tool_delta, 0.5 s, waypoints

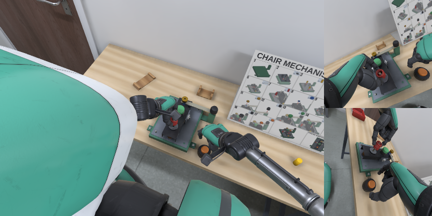R 154 770 332, 0 100 0, -43 0 90, 43, tips 15 7 125, 15 87 126, 6 43 74, -10 41 65, -22 39 59. L 34 733 420, 24 96 -11, -41 0 -91, 12, tips 15 -28 124, 15 -65 125, 7 -44 66, -10 -40 59, -21 -40 53. Base. Camera 1664, -1 84 54, 100 1 0

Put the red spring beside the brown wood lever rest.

R500500500500500500501t499500500i500500500m500500500r500500500l500500500 L467453451500500500488t501491498i501508497m500499497r500498497l500499499 B500500500
